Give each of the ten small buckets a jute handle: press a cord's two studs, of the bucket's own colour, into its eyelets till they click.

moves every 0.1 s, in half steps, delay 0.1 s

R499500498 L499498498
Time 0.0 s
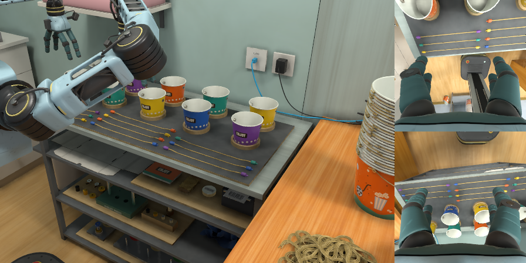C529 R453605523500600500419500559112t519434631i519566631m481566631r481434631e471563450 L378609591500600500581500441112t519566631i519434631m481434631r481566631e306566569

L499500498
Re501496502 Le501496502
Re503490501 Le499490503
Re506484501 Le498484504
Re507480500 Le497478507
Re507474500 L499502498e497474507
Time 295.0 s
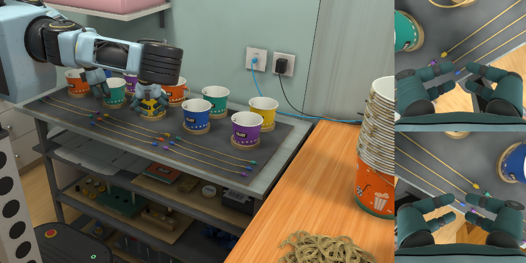C529 R461649541500599517597496523015t519484609i519515609m481515609r481485609e481574461 L415649569514599508527504404015t519515609i519484609m481484609r481516609e348576608

R482542471488404499500 L479542473494596510500
R485542476491420500500 L483542480495580507500
R489544483494438501500e510502524 L488544486496564505500
R493548490496450500500e513500529 L493548490497550504500
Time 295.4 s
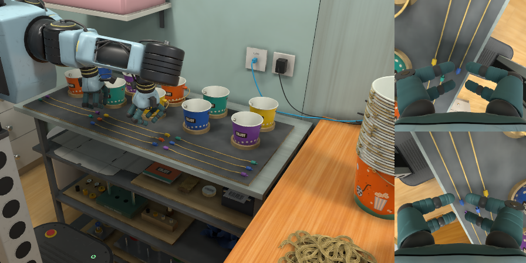C529 R459656536495599509573498569015t519484609i519515609m481515609r481485609e481575463 L412656564510600500475502403015t519515609i519484609m481484609r481516609e348578608

R495550496497462499500 L496550493497538504500
R498550496497468499500 L498552496498532501500
R499544498497476499500 L497544499498524501500
R497536499498482501500 L497536499500518500500
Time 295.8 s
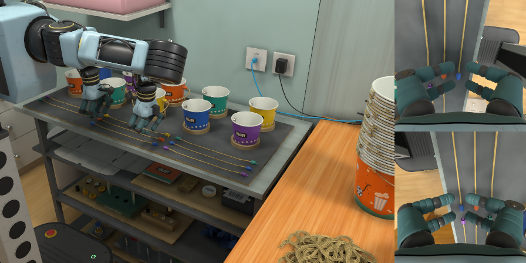C529 R458664535493600505556500583015t519484609i519515609m481515609r481485609e483575468 L411664563508600496455500411015t519515609i519484609m481484609r481516609e349582607

R497522499 L497522499
L498512501
hold
L497500499499500498500
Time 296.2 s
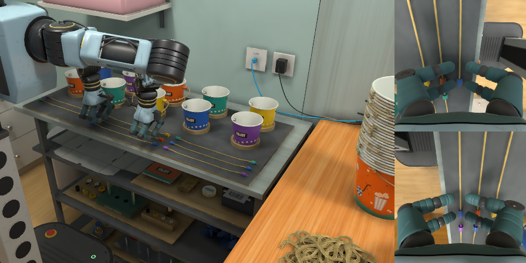C529 R458668535492600504551500586015t519484609i519515609m481515609r481485609e483575470 L411668563507600496449500414015t519515609i519484609m481484609r481516609e350584606

hold
L497498499
hold
hold
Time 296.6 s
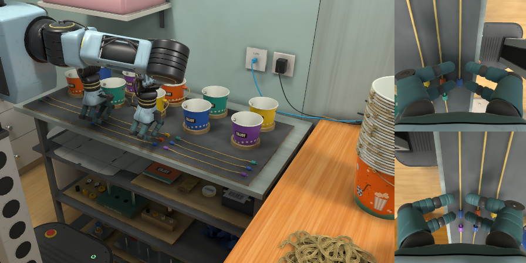C529 R458668535492600504551500586015t519484609i519515609m481515609r481485609e483575470 L411668563508600495449500414015t519515609i519484609m481484609r481516609e349584606

R498506501 L497506499
R498516501 L497516499
R497526499 L497526499
R497530499 L497530499
R499528498 L497528499500502500500
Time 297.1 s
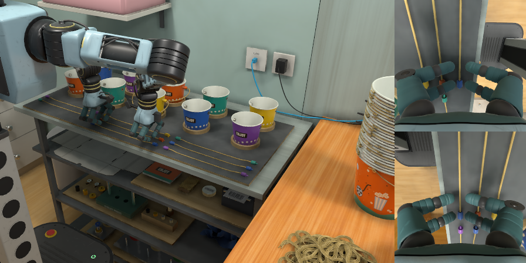C529 R458670536492600504551500586015t519484609i519515609m481515609r481485609e484576472 L411670563508600495450500414015t519515609i519484609m481484609r481516609e349586606

R499524498 L497524499
R497516499 L498516501
hold
hold
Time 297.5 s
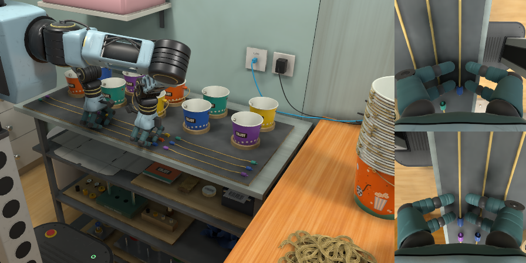C529 R458674536492600504551500586015t519484609i519515609m481515608r481485609e484577474 L411674563507600495449500414015t519515609i519484609m481484609r481516609e350587605

Rt500505500i500495500m500496501r500504501 Lt500495500i500505500m500505500r500495500
hold
Rt500505500i500495500m500496501r500504501 Lt500495499i500505500
Rt500505500i500495500m500495500r500505500 Lt500495500i500505500m500504501r500496501
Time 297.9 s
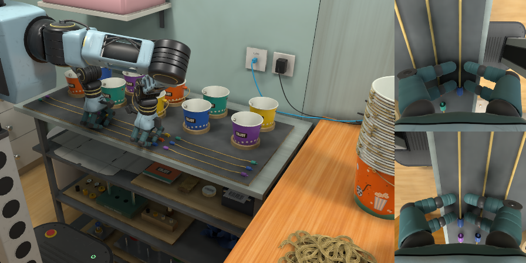C529 R458674536493600504551500586007t519489609i519511609m481513609r481487609e484577474 L411674563507600495449500414007t519511609i519488609m481488608r481513608e350587605

Rt500505500i500495500m500495500r500505500 Lt500495500i500505500m500504501r500496501
Rt500505500i500495500m500495500r500505500 Lt500495500i500505500m500504501r500496501
Ri500496500m500496501r500504501 Lt500495500i500505500m500505500r500495500
Rt500505500i500495500m500496501r500504501 Lt500495500i500505500m500505500r500495500
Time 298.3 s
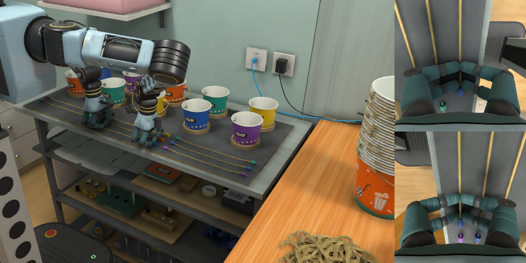C529 R458674536493600504551500586000t519493609i519507609m481508608r481492608e484577474 L411674563507600495449500414000t519506609i519492609m481491609r481509609e350587605

Rt500506499i500494499m500495500r500505500 Lt500495499i500506499m500505500r500495500
Ri500493499m500495500r500505500 Lm500505500r500495500
Rm500494500r500506500 Lt500497498m500502499r500498499
Rt500504496i500495495m500497498r500503498 Lt500496496i500506495m500504497r500496497
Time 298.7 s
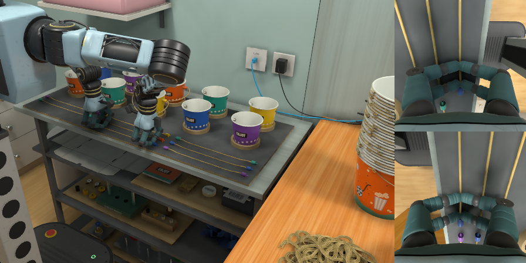C529 R458674536493600504551500586000t519495612i519507613m481507610r481493610e484577474 L411674563507600495449500414000t519504611i519493612m481493610r481508610e350587605

Rt500506495i500492493m500494496r500506496 Lt500495496i500507494m500505496r500495496
hold
L497502499
R495496496 L496496497
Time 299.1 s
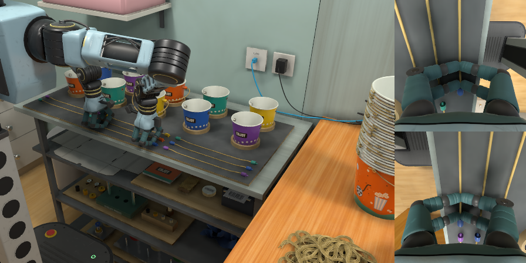C529 R458674536493600504551500586000t519496611i519507612m481507609r481493609e484577474 L411674563507600495449500414000t519504611i519493611m481493609r481507609e350587605

R494488494 L495488496
R494478494 L496478493
R495468496i500493495m500495497r500505497 L497468495t500496497i500506496m500504498r500496498
R495458498t500505497m500496498r500504498 L498458496i500505496m500503498r500497498
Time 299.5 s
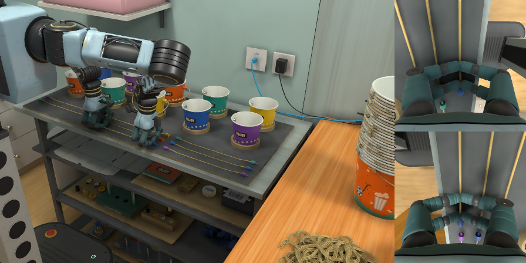C529 R458672535492600504551500586000t519496611i519507612m481507610r481493610e484576471 L411672563507600495449500414000t519504611i519493611m481493609r481507609e350586606

R496452505i500494495 L502452499
R497452506m500496497r500504497 L504452503500498500500
R498458505t500505496i500493495 L504458503i500506496m500504498r500496498
R497472504m500495496r500505496 L501472502m500504497r500496497
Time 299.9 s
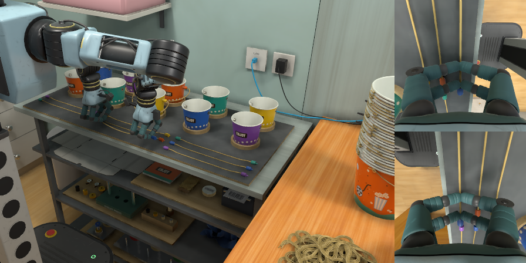C529 R458665536492600504551500586000t519496611i519507612m481507610r481493610e483575468 L412665562508600495449500414000t519504611i519493611m481493609r481507610e349582607

R498484501t500505496i500492495 Lt500495497i500507496m500505497r500495497
Ri500492494 Lt500495496i500507495
Rm500495496r500505496
hold
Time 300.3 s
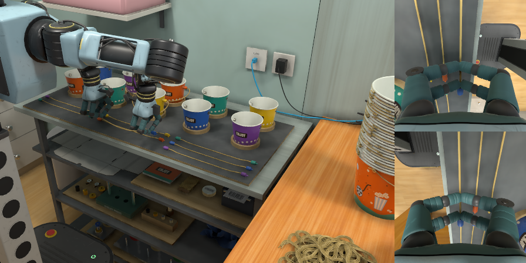C529 R458663536492600504551500586000t519496611i519507611m481507610r481493610e483575468 L412663563508600495450500414000t519504610i519493611m481493610r481507610e349581607

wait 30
B500502500
B500503500
L498498501 B500505500
B500507500
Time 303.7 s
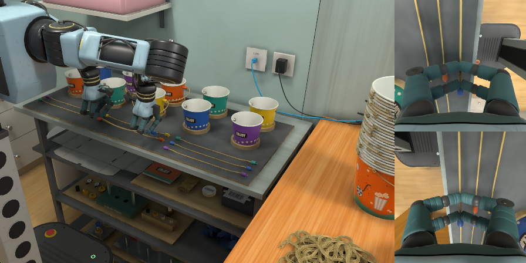C529 R457663536492600504551500586000t519496611i519507611m481507610r481493610e482575468 L411663563507600495450500414000t519504610i519493611m481493610r481507610e349581607

B500509500
B500509500
B500510500
B500510500
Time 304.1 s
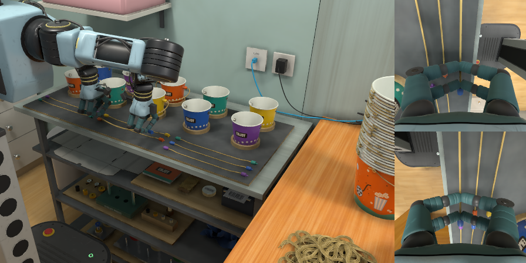C529 R454663538492600504551500586000t519496611i519507611m481507610r481493610e480575470 L409662565508600495450500414000t519504610i519493611m481493610r481507610e346581609

B500511500
B500511500
B500511500
B500510500
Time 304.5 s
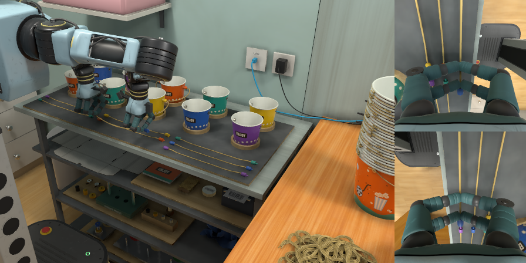C529 R450663540492600504551500586000t519496611i519507611m481507610r481493610e475575473 L405663567508600495450500414000t519504610i519493611m481493610r481507610e341581612

B500509500
B500508500
B500506500
B500505500
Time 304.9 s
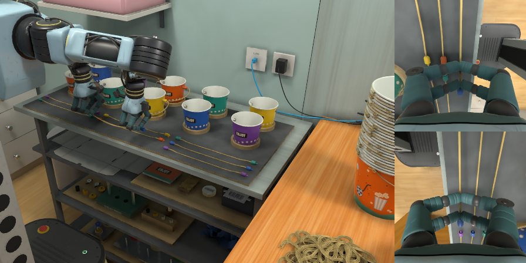C529 R447663542492600504551500586000t519496611i519507611m481507610r481493610e473575474 L402663569508600495450500414000t519504610i519493611m481493610r481507610e339581613

hold
hold
B500501500
B500502500
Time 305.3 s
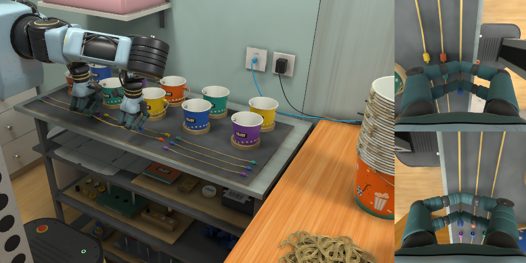C529 R446663543492600504551500586000t519496611i519507611m481507610r481493610e471575475 L401663570508600495450500414000t519504610i519493611m481493610r481507610e338581614

B500504500
B500506500
B500507500
B500508500
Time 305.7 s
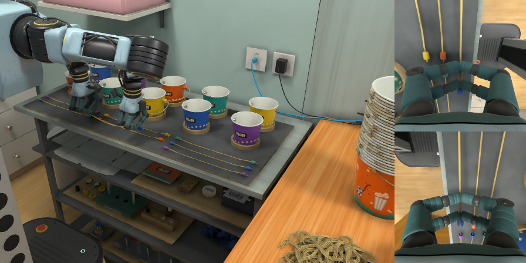C529 R445663543492600504551500586000t519496611i519507611m481507610r481493610e470575476 L399663570507600495450500414000t519504610i519493611m481493610r481507610e336581615

B500509501
B500510500
B500511500
B500511500
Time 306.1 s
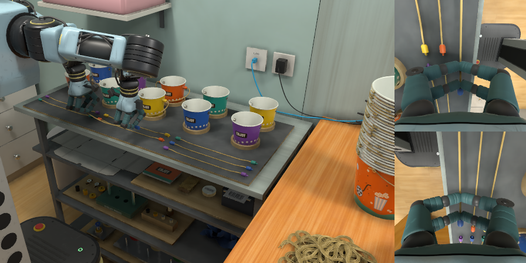C529 R441663545492600504551500586000t519496611i519507611m481507610r481493610e466575478 L396663572508600495450500414000t519504610i519493611m481493610r481507610e332581617

B500511500
B500510500
B500510500
B500509500
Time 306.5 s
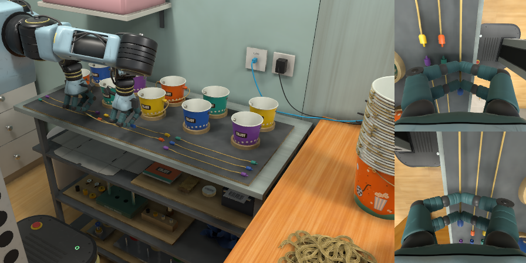C529 R438663548492600504551500586000t519496611i519507611m481507610r481493610e463575480 L392663575508600495450500414000t519504610i519493611m481493610r481507610e329581619

B500508500
B500506500
B500505500
B500503500
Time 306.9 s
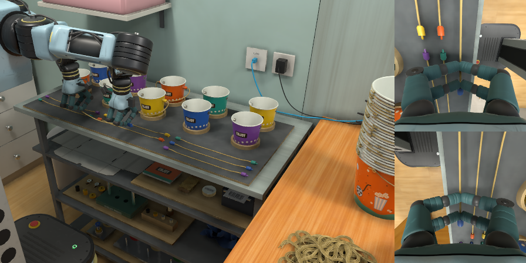C529 R435663549492600504551500586000t519496611i519507611m481507610r481493610e461575481 L389662576508600495450500414000t519504610i519493611m481493610r481507610e327581620

B500502500
B500506500
B500514500
B500519500
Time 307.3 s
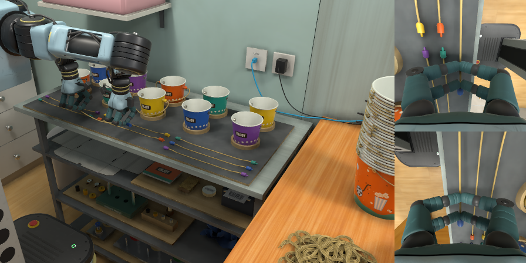C529 R434663550492600504551500586000t519496611i519507611m481507610r481493610e458575483 L388663577507600495450500414000t519504610i519493611m481493610r481507610e324581622

B500513501
hold
hold
hold
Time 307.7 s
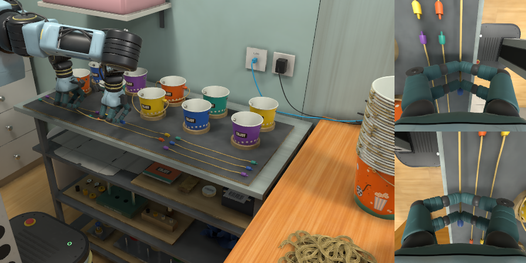C529 R428662553493600504551500586000t519496611i519507611m481507610r481493610e455575485 L382662580508600495450500413000t519504610i519493611m481493610r481507610e321581623

hold
hold
hold
hold
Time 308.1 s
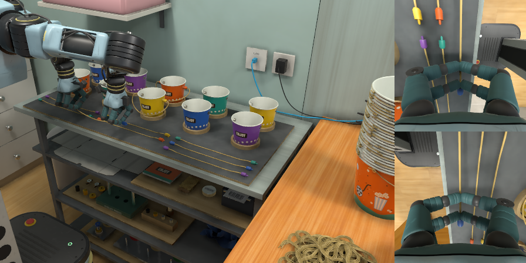C529 R430663552492600504551500586000t519496611i519507611m481507610r481493610e455575485 L384663579507600495450500414000t519504610i519493611m481493610r481507610e321581623

hold
hold
hold
hold
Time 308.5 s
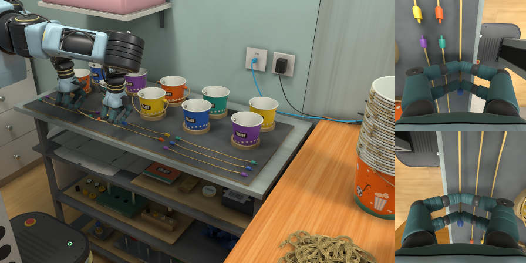C529 R430663552492600504551500586000t519496611i519507611m481507610r481493610e455575485 L384663579507600495450500414000t519504610i519493611m481493610r481507610e321581623

hold
hold
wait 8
R495490503504510498500 L494490501504500498500
R490480507506520499500 L489482506507500496500
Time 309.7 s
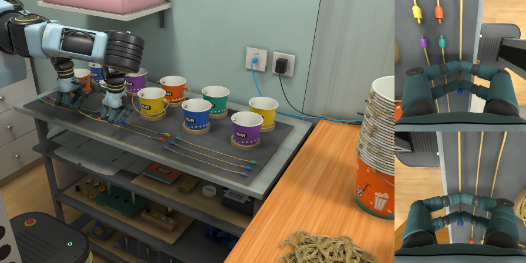C529 R430662553492600504551500586000t519496611i519507611m481507610r481493610e455575484 L384662579508600495450500414000t519504610i519493611m481493610r481507610e321581623

R485468515510536497500 L484470508512500493500
R481462519512548498500 L477464512516500492500
R476458524515556499500 L472460515518498491500
R473458530515564499500 L468460521519498492500
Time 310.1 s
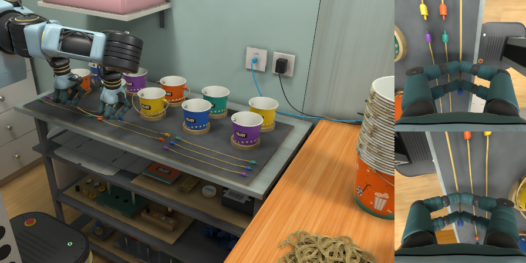C529 R427657555495599512569495572000t519496611i519507611m481507610r481493610e454574482 L381657581512599503450508414000t519504610i519493611m481493610r481507610e319577625

R469458539516570501500 L464462530519498492500
R464460551517578502500 L459462542519498492500
R460460566519588506500 L454464558519498492500
R458460579521596509500e520492585 L447464571519498492500
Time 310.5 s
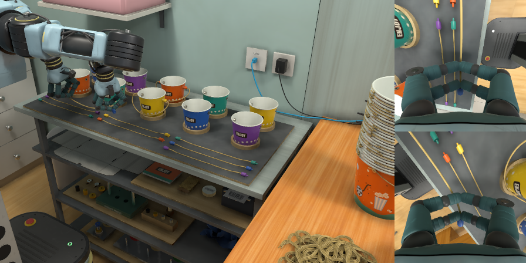C529 R423651563502598521592490538000t519496611i519507611m481507610r481493610e456574487 L376651587516598513452519415000t519504610i519493611m481493610r481507610e313571628

R454460588524602515500e516490600 L443464584520496492500
R453460595525606516500 L442464592520496492500
R451462596526608520500 L442466596521496493500
R451466596528606524500 L445470597521496493500
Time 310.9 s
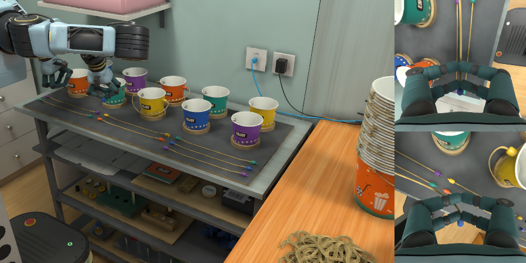C529 R416645578509595530598497482000t519496611i519507611m481507610r481493610e458573504 L367646602521595524454531416000t519504610i519493611m481493610r481507610e299565632

R452472593531604524500 L448476595521496493500
R455476590534602525500 L450480594521496493500
R455480587536600529500 L452482593521496493500
R454482585537598532500 L452484593521496493500
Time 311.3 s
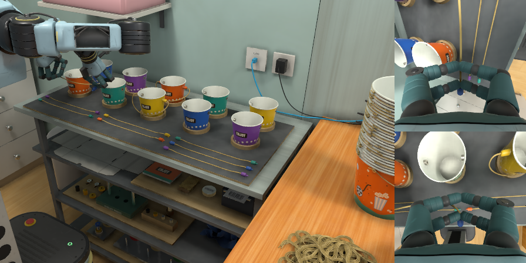C529 R409641593516591539573515434000t519496611i519507611m481507610r481493610e456576521 L359642617524591534458542420000t519504610i519493611m481493610r481507610e285562632

R453486586538596534500e467534587 L453484595521496493500
R454488588539594536500e460536587 L456486598520496492500
R457492590540590538500 L465488600520496492500
R464494591542586537500 L474490600520496492500
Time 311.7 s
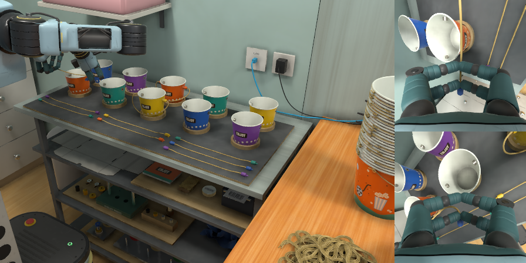C529 R402639607522586547527541413000t519496611i519507611m481507610r481493610e450581535 L353640633527585544461552424000t519504610i519493611m481493610r481507610e272562630

R477500594541578535500 L491494599521496493500
R493504599541570530500 L510496601523496492500e496502500
R512510609540562524500 L531502610522498491500e523506506
R528516617537554519500 L545510616522498491500e542510512
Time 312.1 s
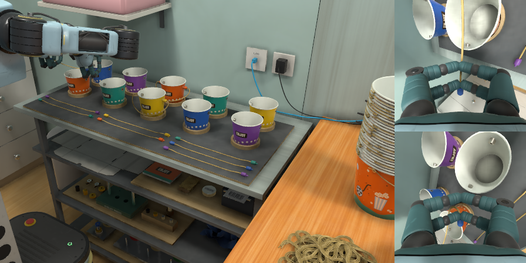C529 R400639621527580554488558420000t519496611i519507611m481507610r481493610e445587542 L352639647529580553464560429000t519504610i519493611m481493610r481507610e268562630

R537524616526540511500 L555522613
R538534611512526505500 L557532603507500496500
R537546596496514502500 L557546587496500502500
R535556583488506502500 L554554576488500507500
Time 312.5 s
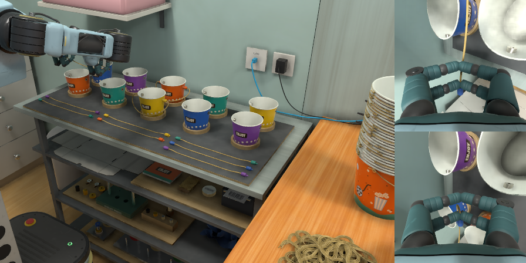C529 R405644641535575556467565432000t519496611i519507611m481507610r481493610e434592552 L361644667531575558467566433000t519504610i519493611m481493610r481507610e278565632

R535558570480502506500 L553550567484502508500
R534556561480500508500 L552538561484502508500
R531544549482500509500 L548524552488502507500
R527532542486500507500 L540516542492500506500
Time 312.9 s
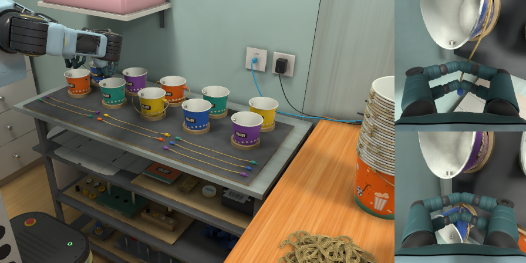C529 R410653652532582547463556426000t519496611i519507611m481507610r481493610e425594558 L369651678527581552463558428000t519504610i519493611m481493610r481507610e290568633

R524520537 L531510529495500503500
R520512534 L524508519
R517506527 L517506511
R513500520 L512504505
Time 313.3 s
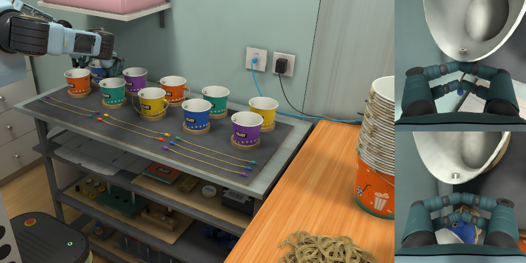C529 R413656658531585543462553424000t519496611i519507611m481507610r481493610e419593562 L373653683526583550462556426000t519504610i519493611m481493610r481507610e296570632

L509502500
R505498504
L506498494
L504498495
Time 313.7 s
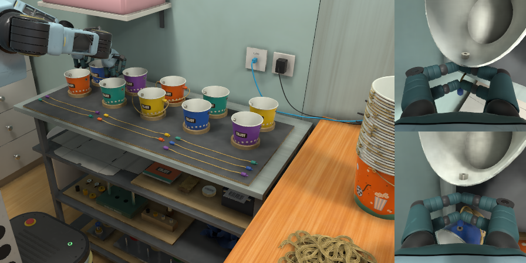C529 R414656660531585544462553424000t519496611i519507611m481507610r481493610e417593563 L374654683526583550462556426000t519504610i519493611m481493610r481507610e297571632

hold
hold
Lt500496497i500506496m500504497r500496497
hold
Li500507495
Lm500505497r500495497
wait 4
R502498495 L502498495
hold
